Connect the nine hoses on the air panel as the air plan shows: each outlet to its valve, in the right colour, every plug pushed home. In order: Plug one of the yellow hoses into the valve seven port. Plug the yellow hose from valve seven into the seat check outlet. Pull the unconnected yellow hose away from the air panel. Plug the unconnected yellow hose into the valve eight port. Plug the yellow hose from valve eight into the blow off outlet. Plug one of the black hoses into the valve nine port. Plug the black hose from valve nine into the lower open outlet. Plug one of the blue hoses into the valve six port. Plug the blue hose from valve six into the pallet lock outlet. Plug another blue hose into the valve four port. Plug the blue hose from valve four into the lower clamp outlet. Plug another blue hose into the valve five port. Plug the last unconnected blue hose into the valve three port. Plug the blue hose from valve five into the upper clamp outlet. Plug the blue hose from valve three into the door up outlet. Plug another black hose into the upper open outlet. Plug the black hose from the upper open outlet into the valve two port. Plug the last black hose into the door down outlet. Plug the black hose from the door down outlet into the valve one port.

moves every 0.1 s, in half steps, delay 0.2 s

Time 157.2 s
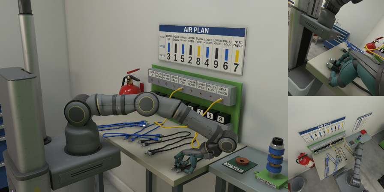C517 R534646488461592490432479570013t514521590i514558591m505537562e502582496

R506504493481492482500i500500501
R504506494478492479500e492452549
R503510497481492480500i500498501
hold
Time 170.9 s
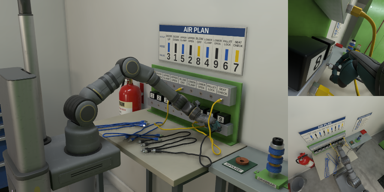C517 R581632545554584504552470420001t513529590i515547592m505538552e481557539

R505498507512502482500
R506498508512502482500
R507496512512504482500
R508496514508504484500
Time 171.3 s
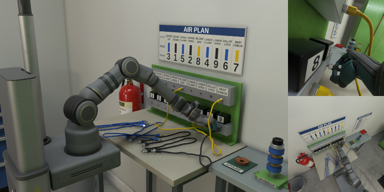C517 R581632545560579507549470418001t512529590i515547592m505538552e480557540

R508496514506502489500
hold
hold
hold
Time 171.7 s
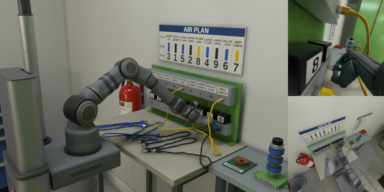C517 R582631546567573509544470415000t510529590i515547592m505538552e479559543

R504498516502506495500
R506498519503512492500
R507498521505514491500
R509498522503514492500
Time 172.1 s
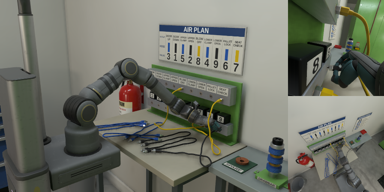C517 R582631546569572508542470414000t510530590i515547592m505538552e479559543

R509498520t509524483i506475479
R508498518
R507498517502500499500
hold
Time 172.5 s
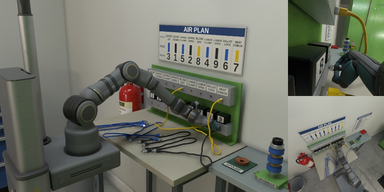C517 R583631547572569503533470411000t508531589i515548592m505538552e480563545

hold
R507498517
hold
R508498518
R509498520502500499500
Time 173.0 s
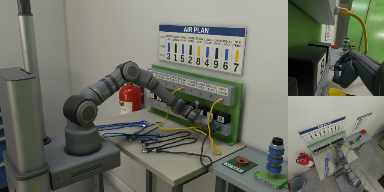C517 R583631547572569503533470410000t507531589i516548592m505538552e480563545

hold
hold
hold
hold
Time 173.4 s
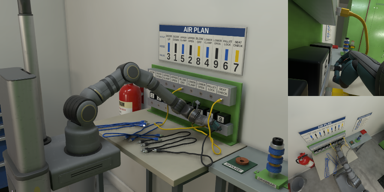C517 R584631548572569503532471410000t507531589i516548592m505538552e480564545

hold
R504498516
R505498517
R506498519
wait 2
R501500508500498500500t509518489i505479485
R498500501500500500500t503507497i501492496
R497500499t500499500i500500501
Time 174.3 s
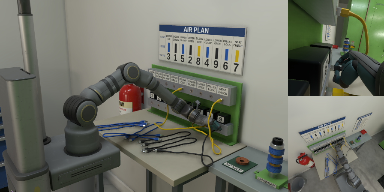C517 R584631548572569503532471410000t507531589i516548592m505538552e481564545

Rt500499500i500501500
Rt500498499i500501499
Rt500498500i500501499
R494498496t501494501i500505499m500500501
R486492488t504492501i499508498m500498504e479488513
